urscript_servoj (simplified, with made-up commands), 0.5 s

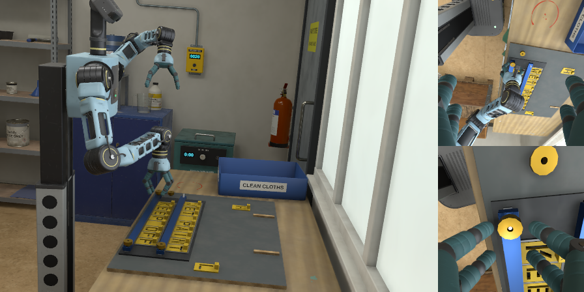R joints 7 26 -47 119 20 -107 68, 305 -120 56, -1 -9 -100, 97 -25 2, 36, tips 18 -26 131, 19 26 131, -19 26 131, -19 -26 131. L joints 149 66 -114 133 -44 80 64, 302 141 444, -1 -34 -94, 100 0 -1, 112, tips 19 66 131, 19 -66 131, -19 -66 131, -19 66 131. Torso joints 847. Base. Camera 330 -1801 652, 12 97 -23, 99 -10 7
right: servoj([0.1191, 0.4607, -0.8268, 2.0795, 0.3567, -1.8721, 1.1922])
right: rq_move(172)
right: set_thumb([0.018, -0.026, 0.131])
right: set_index([0.019, 0.026, 0.131])
right: set_middle([-0.019, 0.026, 0.131])
right: set_ring([-0.019, -0.026, 0.131])
left: servoj([2.6005, 1.1475, -1.9948, 2.3145, -0.7667, 1.3883, 1.1132])
left: rq_move(0)
left: set_thumb([0.019, 0.066, 0.131])
left: set_index([0.019, -0.066, 0.131])
left: set_middle([-0.019, -0.066, 0.131])
left: set_ring([-0.019, 0.066, 0.131])
set_torso([0.847])
set_base([0.000, 0.000, 0.0000])

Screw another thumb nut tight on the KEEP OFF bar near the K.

right: servoj([0.3538, 0.6285, -1.0721, 2.0807, 0.5156, -1.6714, 0.2631])
right: rq_move(173)
set_base([0.000, 0.000, 0.0001])
